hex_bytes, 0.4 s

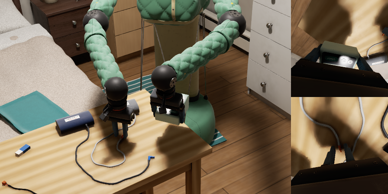R -156 1105 1408, 0 100 0, -93 0 36, 28. L 31 1031 1406, 6 97 23, -92 -3 39, 96. Camera 1931, -3 55 83, 100 5 0

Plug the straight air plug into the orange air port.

8037FC8AF7F77FB7FABFA7FC8047FC800800800375
